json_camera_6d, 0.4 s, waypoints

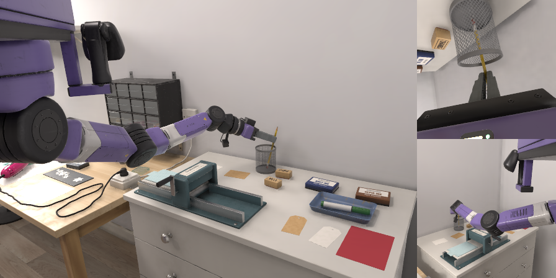R 250 -1 1252, 90 28 34, -27 -27 93, 6. Camera 512, -6 -95 -29
{"arm": {"position": [0.250, -0.001, 1.252], "rotation": [-0.350, 0.922, 0.166, -0.268, -0.268, 0.925], "gripper": 0.006}}

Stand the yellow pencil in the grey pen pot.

{"arm": {"position": [0.250, 0.000, 1.253], "rotation": [-0.351, 0.922, 0.165, -0.269, -0.268, 0.925], "gripper": 0.000}}
